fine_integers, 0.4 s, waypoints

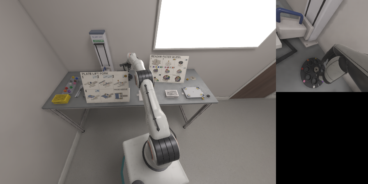R 923 -18 63, -1 -1 -100, 99 17 -2, 20, tips 21 38 177, 22 96 179, 9 61 105, -14 57 93, -30 55 85. Base. Camera 18 132 767, 62 -20 -76, -31 -95 0
92309,-1816,6345,-20195,-23991,246,2000,2144,3750,17669,2196,9633,17859,880,6127,10529,-1444,5738,9342,-3049,5523,8452,0,0,0

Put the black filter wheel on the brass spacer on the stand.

92493,-1878,4917,-20228,-23988,50,1919,2130,3761,17669,2177,9579,17848,883,6107,10476,-1456,5723,9290,-3009,5527,8460,-2,0,0
